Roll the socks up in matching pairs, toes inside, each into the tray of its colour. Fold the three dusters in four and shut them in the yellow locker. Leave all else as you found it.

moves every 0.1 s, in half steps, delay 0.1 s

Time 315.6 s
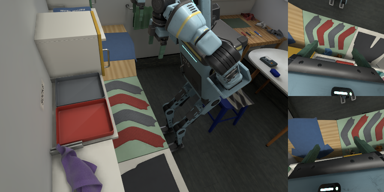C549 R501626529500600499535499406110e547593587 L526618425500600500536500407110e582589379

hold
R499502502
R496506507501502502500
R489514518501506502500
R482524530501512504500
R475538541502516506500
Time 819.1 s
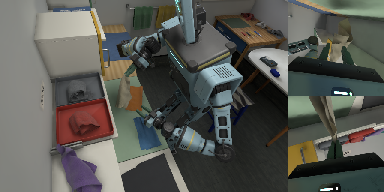C549 R492662425438561451552484416002e485672503 L514714410425503566434500425037e626705343

R503502510490524474500e488456508
R503504510491524476500e490464507
R502504508493524475500e493470504
R504502507493524475500e496476501
R504502507491524476500e497482503
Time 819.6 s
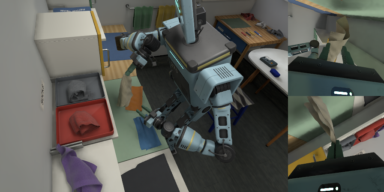C549 R492663427444572459525468409002e481660504 L515714410425503566434500425037e626705343

R504502507491524476500e495484506
R505502509491526478500e497480503
R503502510492528481500e497478503
R502504508495528483500e497476503
R502504508494528481500e497478503
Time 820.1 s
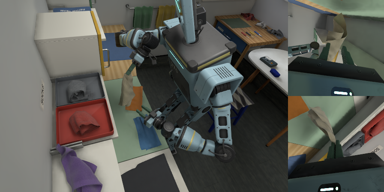C549 R493664430450580466495458409002e480655505 L515714410425503566434500425037e626705343

R503502510492530481500e497482503
R503504510492530481500e499486502
R502502508493528483500e499486502
R502504508495528483500e499484504
R502504508495530483500e498480507
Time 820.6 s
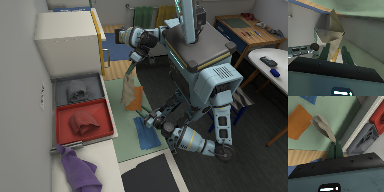C549 R494665432457586474463457418002e480650506 L515714410425503566434500425037e626705343

R504502507493530483500e497476511
R505506509492528481500e498478515
R504502507493526483500e498478515
R502502506497516488500e500486508
R501500502499506496500
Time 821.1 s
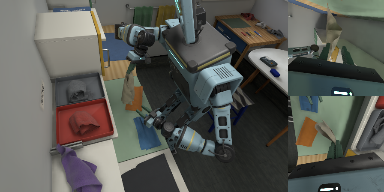C549 R495666434464591479437460433002e479644509 L515714410425503566434500425037e626705343

hold
hold
hold
hold
hold
